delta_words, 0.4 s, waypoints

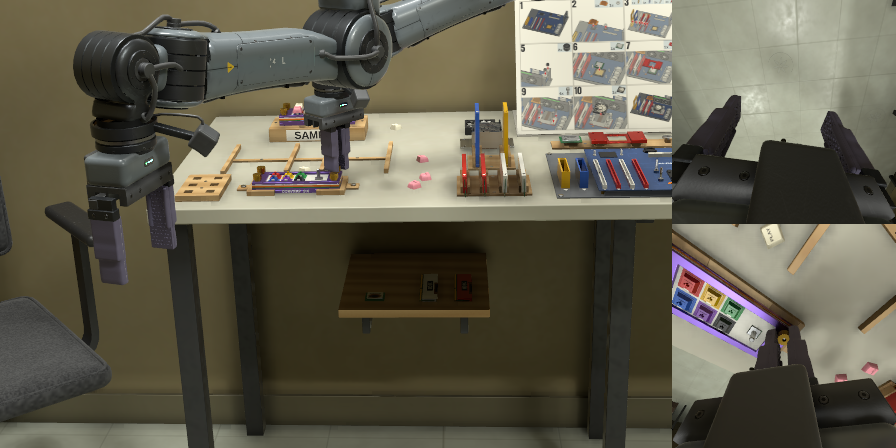R -27 577 1852, 0 100 0, 75 0 67, 13. L -236 447 1135, 0 100 0, 37 0 93, 94. Base. Camera 616, -2 35 94, 100 5 0

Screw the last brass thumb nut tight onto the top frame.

R away 1 cw 31 close 6 L right 0 B500500500
